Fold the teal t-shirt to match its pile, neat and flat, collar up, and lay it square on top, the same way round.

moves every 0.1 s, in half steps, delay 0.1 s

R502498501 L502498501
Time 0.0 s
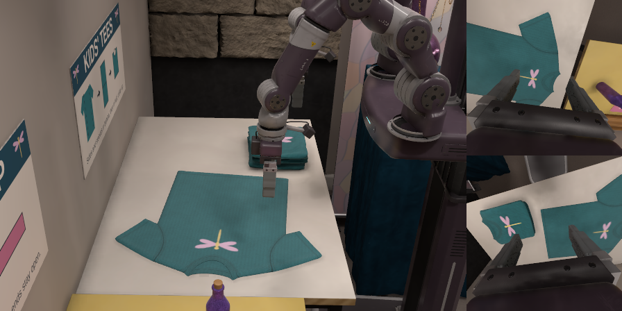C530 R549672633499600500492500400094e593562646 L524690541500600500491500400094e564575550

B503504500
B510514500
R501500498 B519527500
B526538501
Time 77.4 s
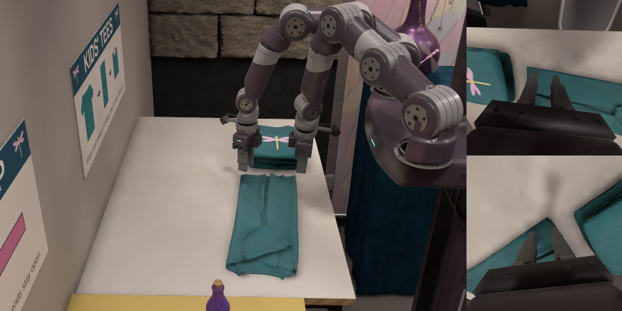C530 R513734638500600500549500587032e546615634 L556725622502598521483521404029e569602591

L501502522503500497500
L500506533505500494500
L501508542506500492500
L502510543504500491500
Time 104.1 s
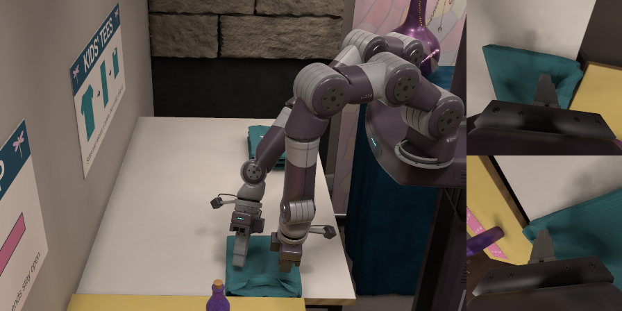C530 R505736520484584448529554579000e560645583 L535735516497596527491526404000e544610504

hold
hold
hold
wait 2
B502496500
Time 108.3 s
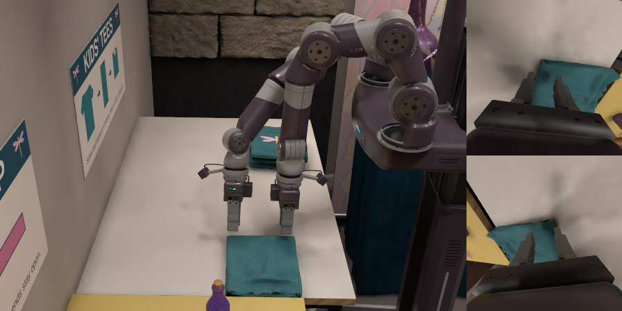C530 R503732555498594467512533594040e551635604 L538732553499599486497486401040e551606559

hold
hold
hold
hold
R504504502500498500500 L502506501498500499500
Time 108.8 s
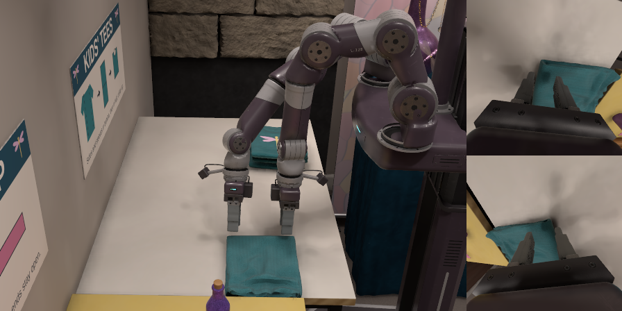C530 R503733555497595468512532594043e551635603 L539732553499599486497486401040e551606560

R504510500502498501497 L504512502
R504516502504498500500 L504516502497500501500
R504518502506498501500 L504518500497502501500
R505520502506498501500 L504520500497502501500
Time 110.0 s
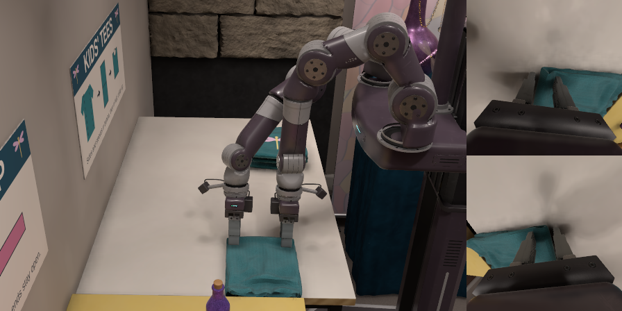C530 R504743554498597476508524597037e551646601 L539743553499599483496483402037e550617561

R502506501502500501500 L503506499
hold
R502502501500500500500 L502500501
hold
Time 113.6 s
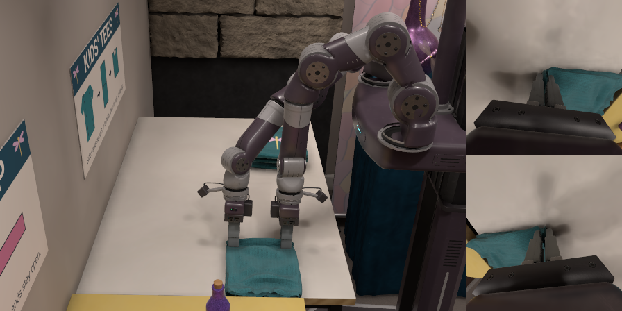C530 R503744551498597476508524597009e552650599 L539744550498598482495482402007e551618559

hold
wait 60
R505502504 L503500503503500499500
R504498506503500499500 L503494503504500500500
R503494508 L502490505507500499500
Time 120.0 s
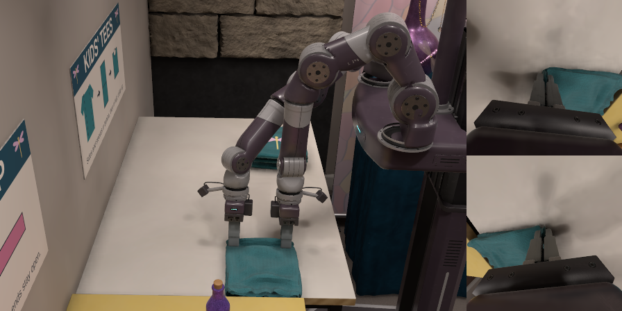C530 R503743551498597476508524597008e552649599 L539744550498599484495484401007e551618558

R505488509503500499500 L503488508507500499500
R504486511 L503486508507500499500
R501482512503500499500 L502482510509500500500
R501480512 L502480510509500500500
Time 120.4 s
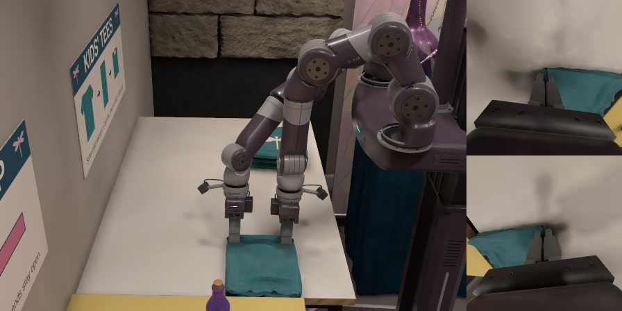C530 R503741552498597478508522597008e551646599 L539741551499599489495489401007e550615557

R503478512502500501500 L501478512509500500500
R502476514504500502500 L503476512510498498500
R502472514504500500500 L502474514512498499500
R501472516 L502474514512500499500
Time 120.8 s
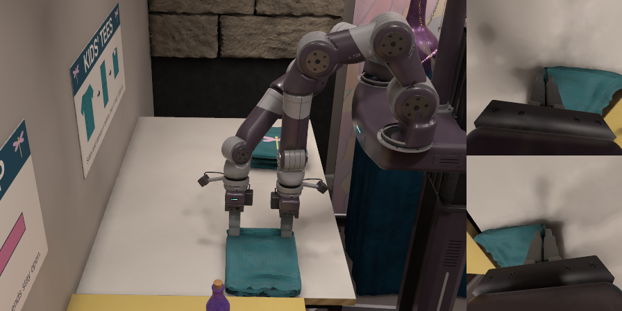C530 R503737555498598480508520598008e551641600 L539736553500600496496496400007e549610555

R501470516503500499500 L501472516513500500500
R501466518504500500500 L502468519513500500500
R503462523506500501500 L503464523513500500500
R502458525506500501500 L502460525514500498500
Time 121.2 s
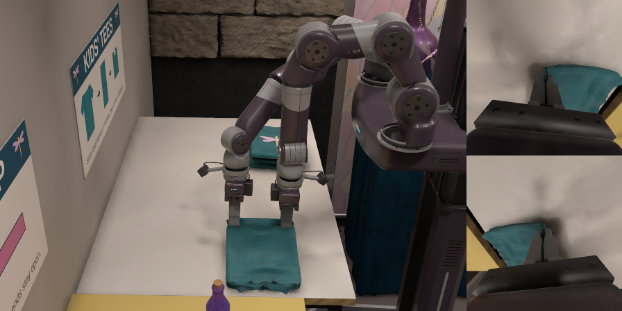C530 R503730558498598483508517598008e551634601 L539730557500600505496505400007e548604553

R501456527505500498500 L501458527516500499500
R500454529505500498500 L500456529516500499500
R501454531507500499500 L502454529516500499500
R503452532 L503452532516500499500
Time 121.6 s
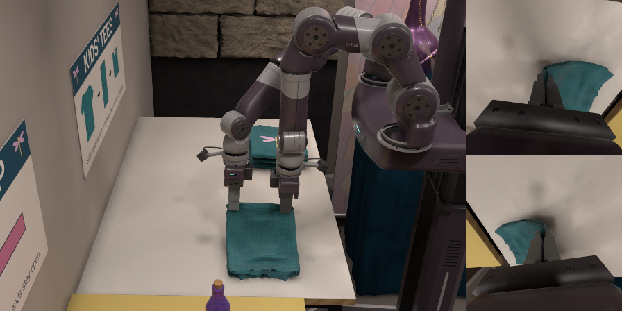C530 R503721564499599487508514599008e551624603 L538721562501599516496516401007e546596553

R503450532504500500500 L503452532516500499500
R502450534507500499500 L504452535516500499500
R501450536 L504452535514500498500
R501450536504500500500 L503452537512500499500
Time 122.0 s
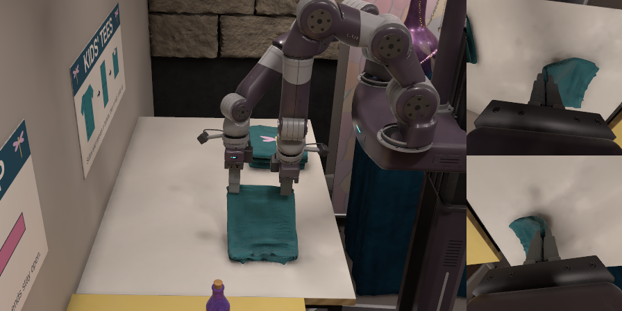C530 R503711570499600491508510599008e552615606 L538711569502596527496527404007e547587553

R502450538504500500500 L503450537510500498500
R503448541 L504448539510500498500
R503448541503500499500 L503450541507502499500
R503448541504500500500 L504450544507502499500
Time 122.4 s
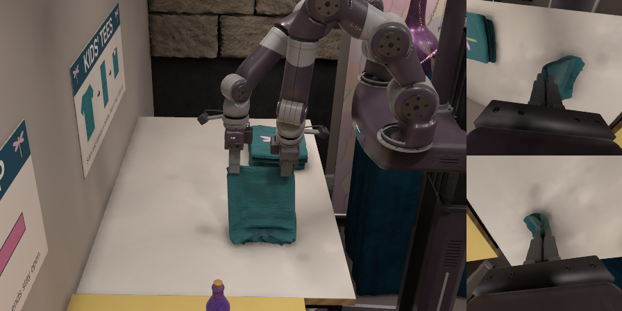C530 R503700578499600492508508599008e554605610 L538700576503594533497534406007e552579555

R502450543505500498500 L505450542507500499500
R503452541 L503452541509500500500
R504454539503500499500 L503454541509500500500
R505456537 L506456540507500499500
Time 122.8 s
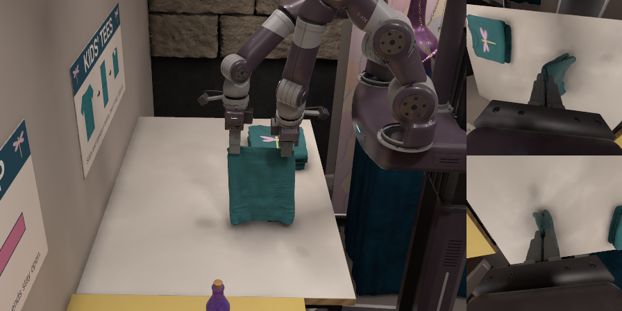C530 R503690587500600495508505599008e556597615 L538690585503593538496538408007e558571558

R505458537503500499500e507464519 L506458536e519488506
R504460535 L507460534503500499500
R503462532 L505462533
R506464531503500499500 L506464531
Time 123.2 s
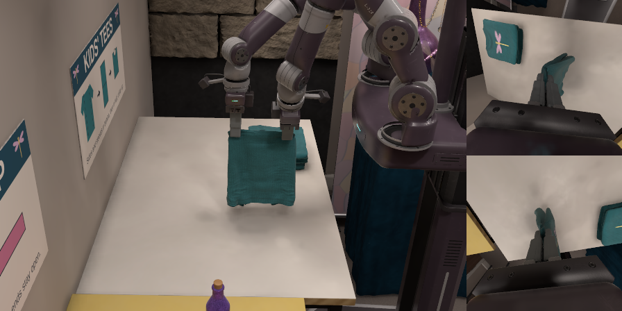C530 R503682594500600496508504600008e559589620 L539682593503592540497540408007e565566561

R506464531 L504466530
R505468528502500501500 L505468528
R505470528 L505470527
R504472526 L504470526
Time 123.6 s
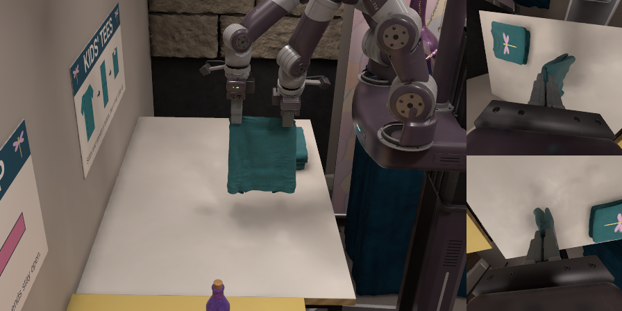C530 R504675601500600497508503600008e561584624 L540675599503592540497540408007e571562563

R504474524 L504472524
R503476521503500499500 L505476522
R504478520e499474506 L505478522e508498501
R505480518e499476506 L502480519e513500500
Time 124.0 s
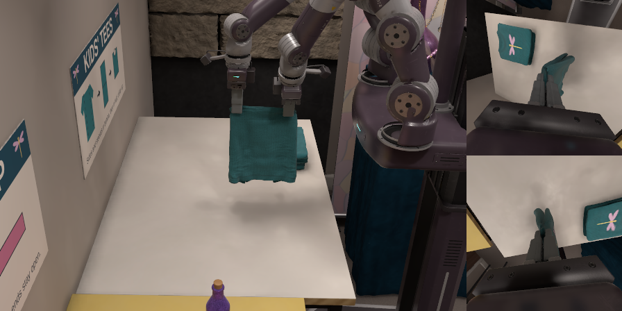C530 R504669606500600498509502600008e563580627 L540670604503592540497540408007e575560563

R503482517e503484508 L503482517e514500498
R504490511e502494505 L504488511e507502499
Le501500498
hold
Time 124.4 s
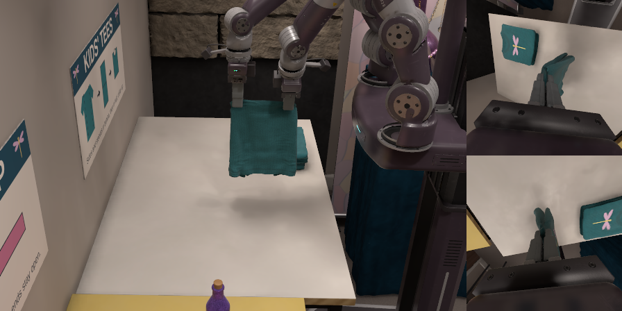C530 R505667609500600498509502600008e564576628 L540667607503592540497540408007e578560563

hold
hold
hold
L503498499
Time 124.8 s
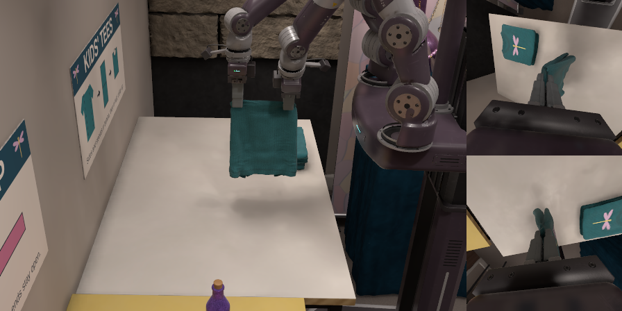C530 R505667608500600498509502600008e564576628 L540667607503592540497540409007e578560563

hold
L503500499
hold
hold
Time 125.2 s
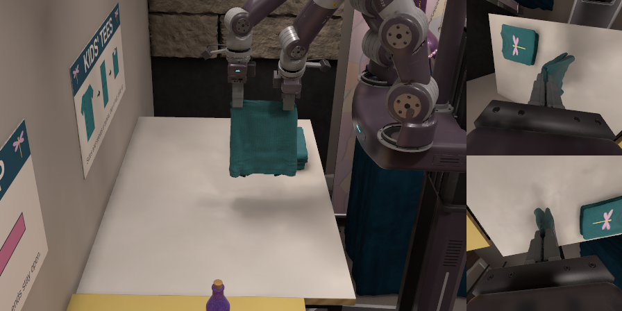C530 R505667608500600498509502600008e564576628 L540667607503592540497540409007e578560563

hold
hold
hold
hold
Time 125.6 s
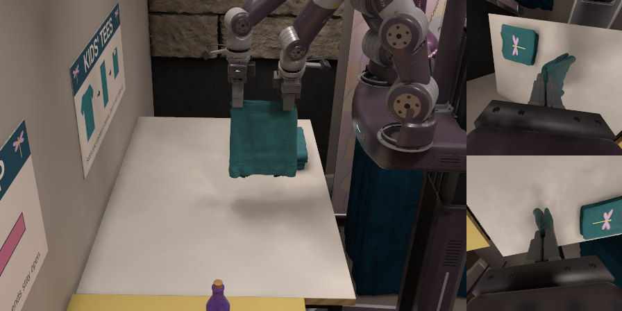C530 R505667608500600498509502600008e564576628 L540667607503592540497540409007e578560563

hold
B499494500
B497480500
B494465500
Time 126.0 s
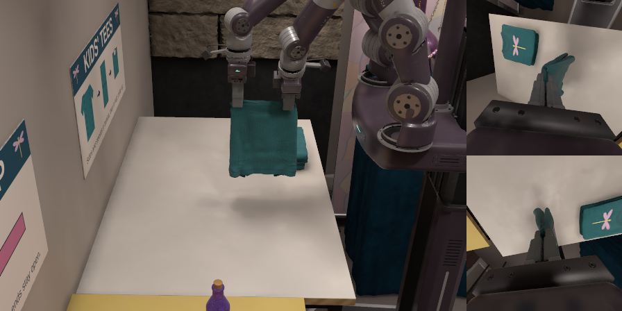C530 R505667609500600498509502600008e564576629 L540667607503591541497541409007e578560564

B492457499
R506496516 B493458499
B495469500
L499498488 B498485500
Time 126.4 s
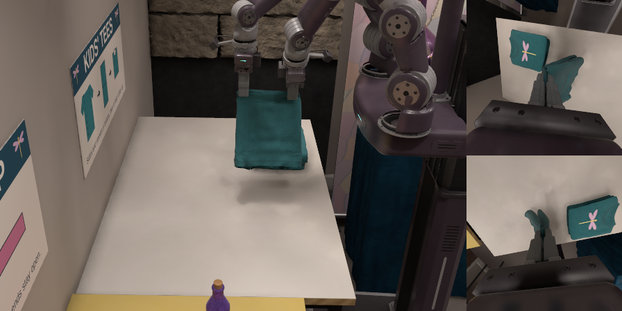C530 R510667631500600497509503600008e569576648 L546667629503592539497539408007e583560583

hold
hold
hold
hold
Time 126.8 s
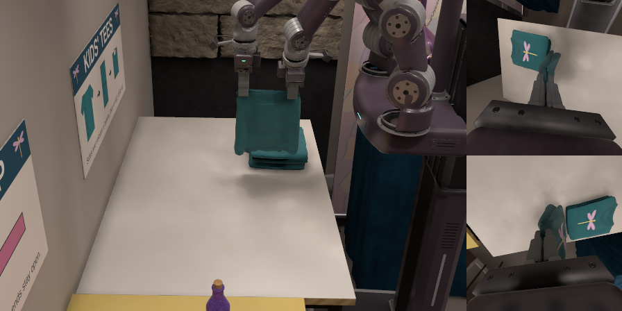C530 R509667627500600498509501600008e568577648 L545667625503591541497541409007e583560583

hold
hold
hold
hold
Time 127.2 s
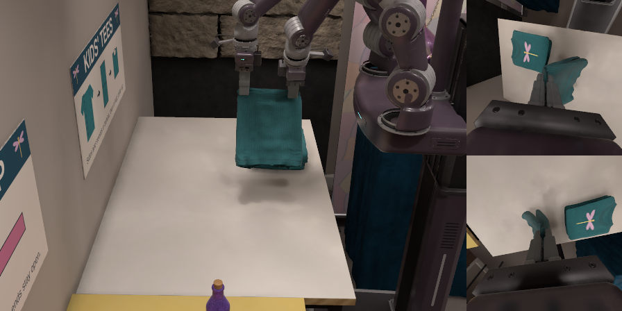C530 R510667630500600498509502600008e569576648 L545667628503592540497540408007e583560584

hold
hold
hold
hold
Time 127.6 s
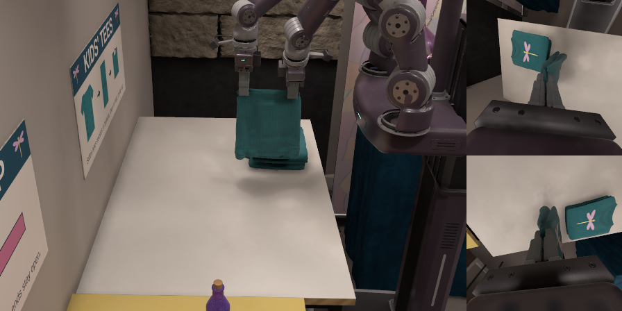C530 R510667629500600498509502600008e569576648 L545667627503591540497540409007e583560584

hold
hold
hold
hold
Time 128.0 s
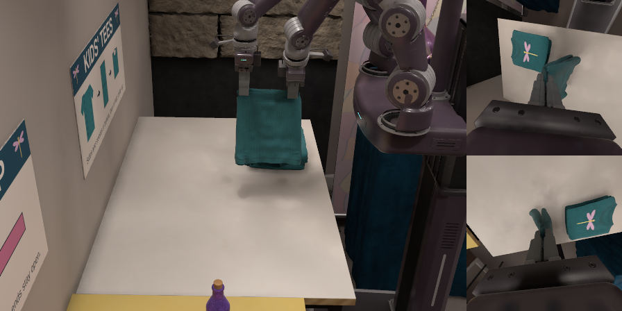C530 R510667629500600498509502600008e569576648 L545667627503592540497540409007e583560584

hold
hold
hold
hold
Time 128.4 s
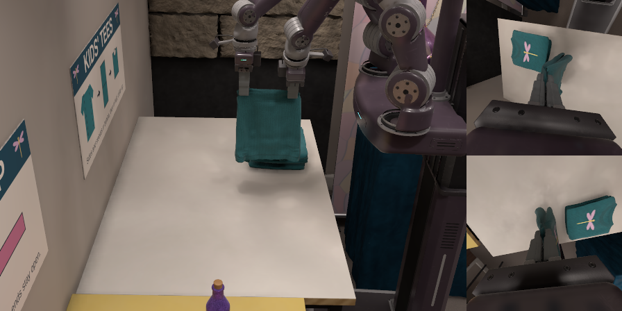C530 R510667629500600498509502600008e569576648 L545667627503592540497540409007e583560584

hold
hold
hold
hold
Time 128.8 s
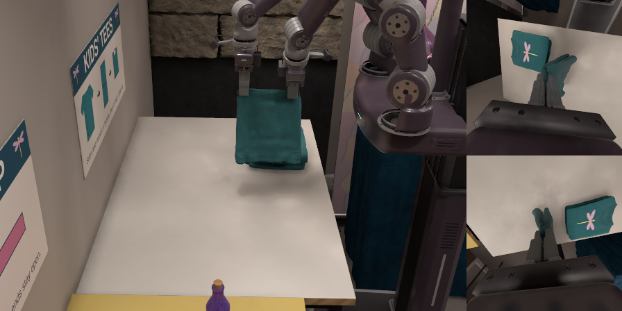C530 R510667629500600498509502600008e569576648 L545667627503592540497540409007e583560584

hold
hold
hold
hold
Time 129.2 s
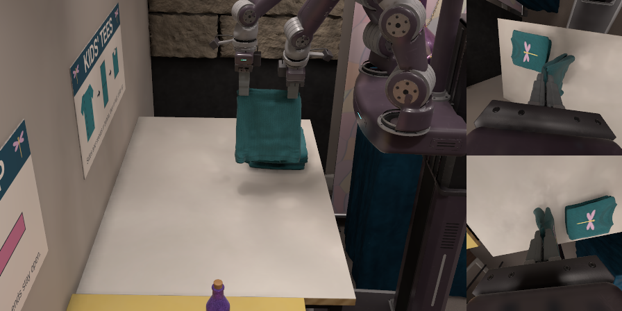C530 R510667629500600498509502600008e569576648 L545667627503592540497540409007e583560584

hold
hold
hold
hold
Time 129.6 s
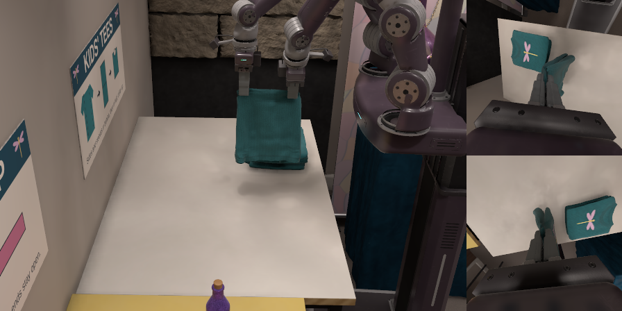C530 R510667629500600498509502600008e569576648 L545667627503592540497540409007e583560584

hold
hold
hold
hold
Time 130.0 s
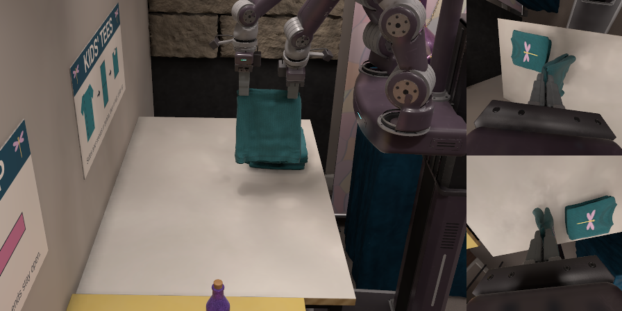C530 R510667629500600498509502600008e569576648 L545667627503592540497540409007e583560584

hold
hold
hold
hold
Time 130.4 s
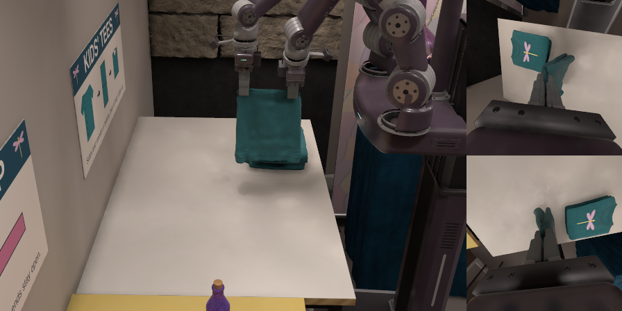C530 R510667629500600498509502600008e569576648 L545667627503592540497540409007e583560584

hold
hold
hold
hold
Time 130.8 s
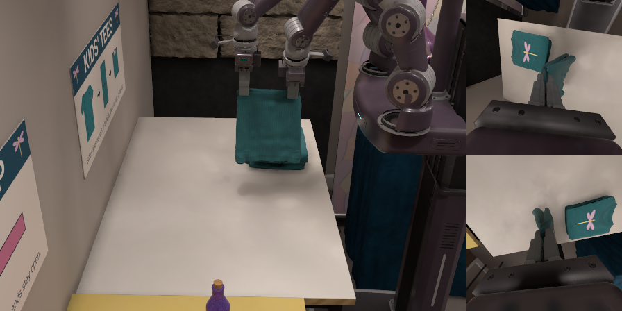C530 R510667629500600498509502600008e569576648 L545667627503592540497540409007e583560584

hold
hold
hold
hold
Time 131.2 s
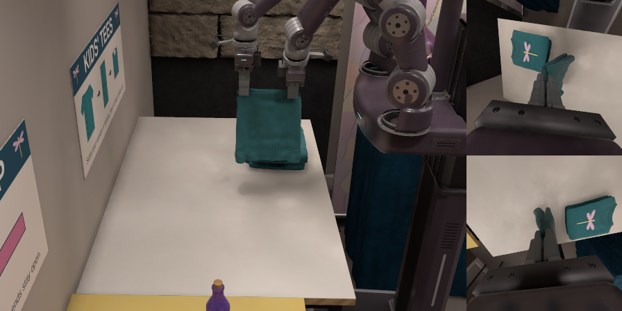C530 R510667629500600498509502600008e569576648 L545667627503592540497540409007e583560584

R504498511502500501500 L504498511
R508496521504500500500 L507496523
R508496530506500501500 L510496531502500501500
R509496533507500499500 L510496535503500499500
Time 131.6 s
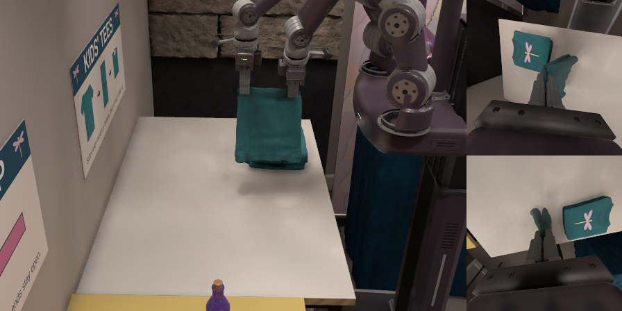C530 R510667632500600500509500600008e569576649 L546667630503592540497540409007e583560585

R509496537507498499500 L509494537503500499500
R509496539507498499500 L509494539
R510496542509500500500 L511496543503500499500
R512496545509500500500 L512496547
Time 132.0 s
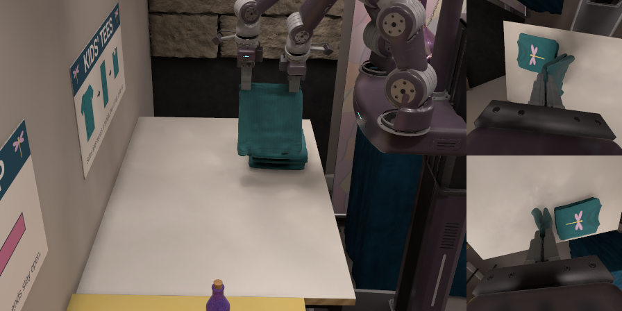C530 R512666640501600505508495600007e570574651 L547666638504591541497541409007e583561588

R512496547509500500500 L513494550504500500500
R512496551509498500500 L514494552
R511496553512498499500 L513496554504498500500
R513496554512500499500 L512496556
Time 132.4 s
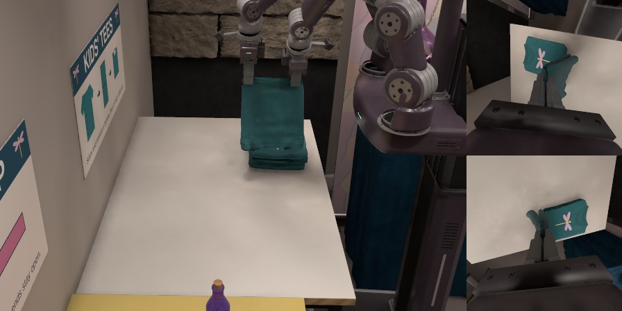C530 R514666650501599511507489599007e572573655 L550666649504590542497542410007e583562593

R513498559511500500500 L513496559504500500500
R512498560511500500500 L513496563504500500500
R513498563512500499500 L514498566507500499500
R515498564512498499500 L514496566507500499500
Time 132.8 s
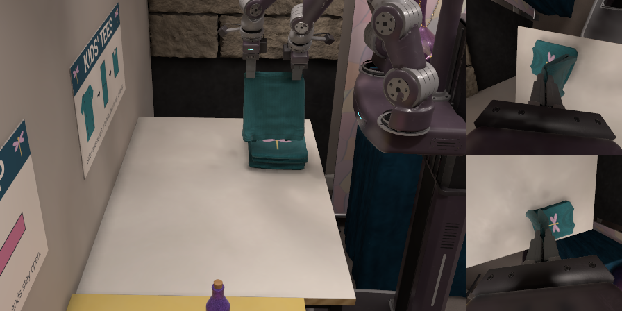C530 R516666663501598518507482598007e574571658 L552666662504590544498544410007e583564599

R514498566512498499500 L513498568507500499500
R514498566512500499500 L515498568507500499500
R514498566512500499500 L515498568507498499500
R514500566512498499500 L513498568507498499500
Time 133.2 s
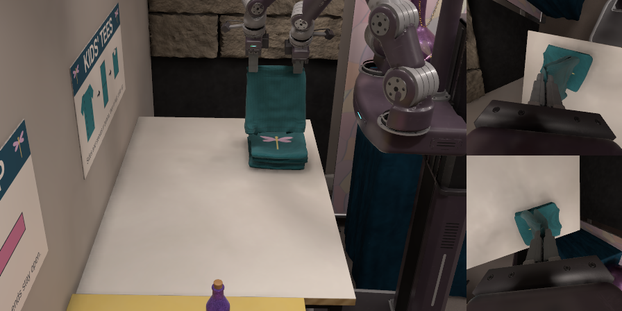C530 R519666678502597525506474596007e575571663 L554666677504588548499548412007e583568606

R512500565511498500500 L512498565506500501500
R511498562511500500500 L511498562506500501500
R511498558512500499500 L512498560509500500500
R510500555510500498500 L511500558509500500500
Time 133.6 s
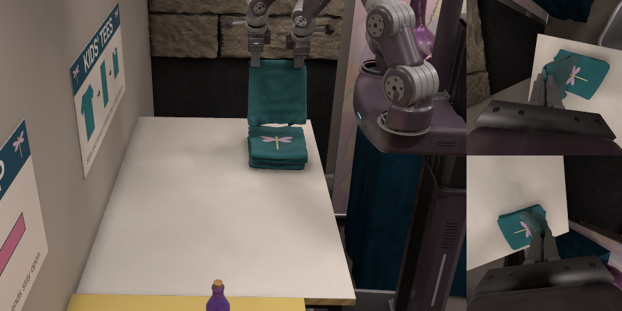C530 R521666692502595532506468594007e576570667 L557666691504586551499551414007e583573614

R509502552509500500500 L508502554509500500500
R510504551511500500500 L509502552509500500500
R509504548511500500500 L508502550509500500500
R508504545509500500500 L509504548507500499500
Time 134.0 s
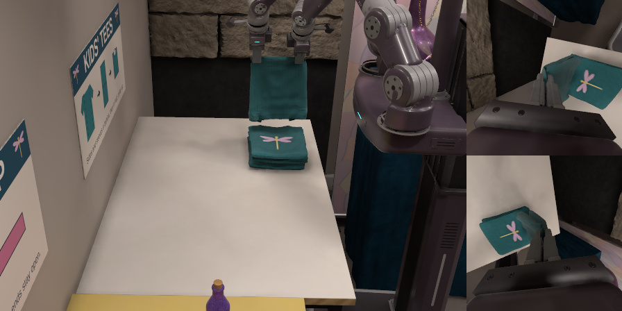C530 R523667704503592538505462592007e576571671 L558667703505583555500555417007e583578620

R507506543509498500500 L509504544507500499500
R508506541509498500500 L506504540507500499500
R508506536507500499500 L506504536507500499500
R506504531507500499500 L507506534506500501500
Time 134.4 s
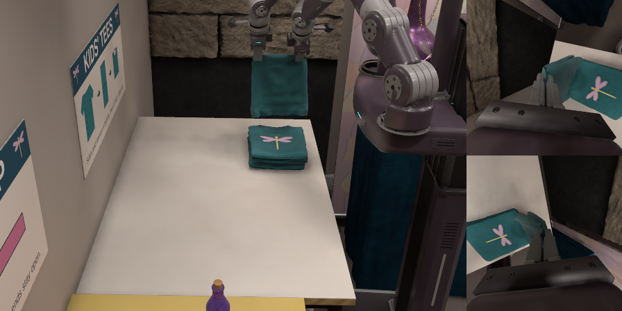C530 R524669713503590543505457590007e575573674 L560669713506581558500558419007e583583626

R505504528506500501500 L506506529506500501500
R504502524506500501500 L504504524506500501500
R505500513 L505500513
L503498503
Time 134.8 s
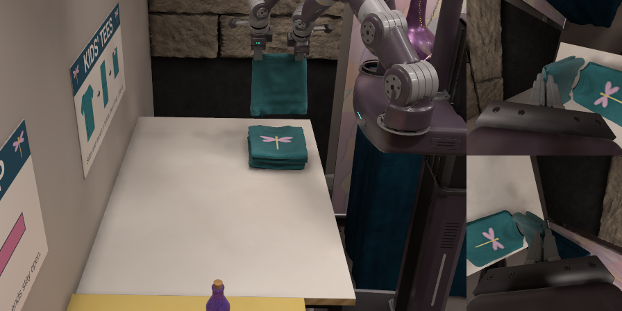C530 R525671720504589546505454588007e574574677 L560671719505579561500561421007e583588629

hold
hold
hold
hold
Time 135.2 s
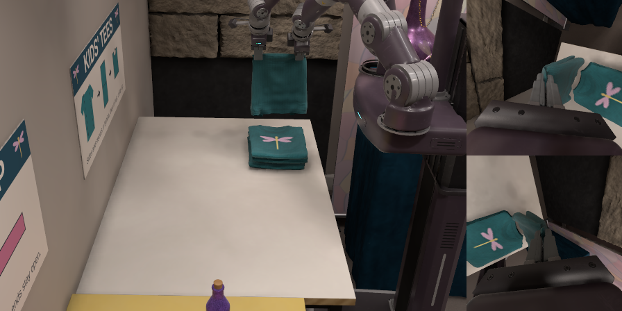C530 R525671720504588547504453588007e574574677 L561671719505579561500561421007e583588630

R502498496 L503496497
hold
hold
R502496496
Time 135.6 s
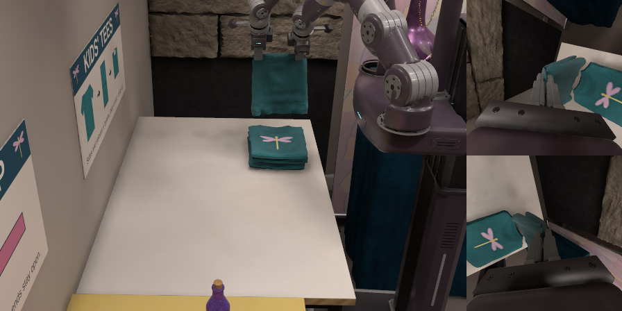C530 R525671720504588547504453588007e574574677 L561670719505579561500561421007e583588629

hold
hold
hold
hold
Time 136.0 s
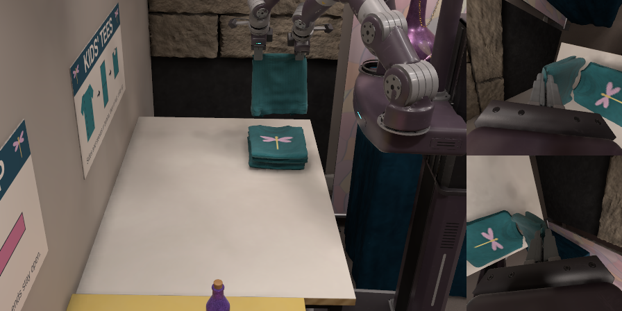C530 R525670719504588547504453588007e574574677 L561670719505579561500561421007e583588629

hold
hold
hold
hold
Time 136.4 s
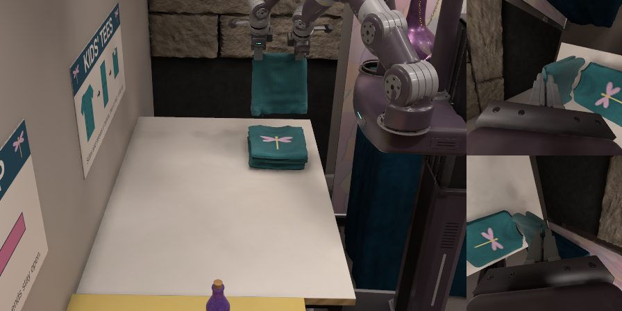C530 R525670719504588547504453588007e574574677 L561670719505579561500561421007e583588629

hold
hold
hold
hold
